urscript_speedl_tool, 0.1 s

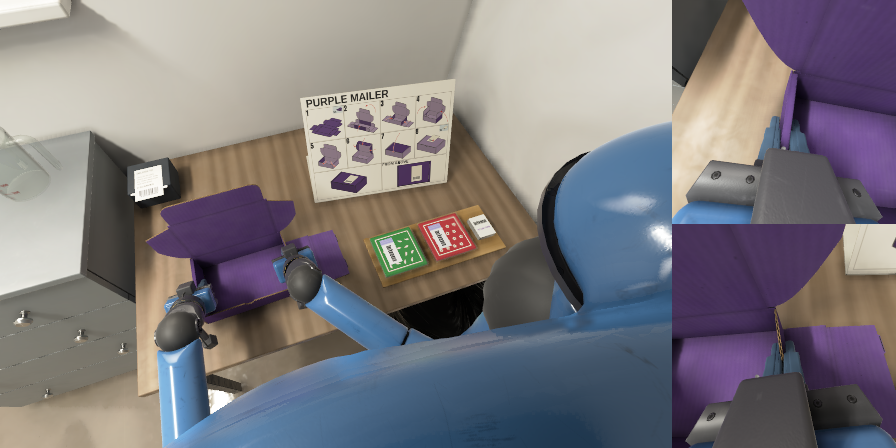R -128 784 370, -30 71 64, 91 0 42, 6. L -343 780 272, -23 73 64, 94 0 34, 14. Base. Camera 1599, 0 86 50, 100 0 0

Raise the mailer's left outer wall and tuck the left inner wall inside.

speedl(in_tool([0.000, 0.000, 0.000, 0.00, 0.00, 0.00]), a=5) # right
rq_move(255) # right
speedl(in_tool([0.000, 0.000, 0.000, 0.00, 0.00, 0.00]), a=5) # left
rq_move(228) # left
set_base([0.000, 0.000, 0.00])
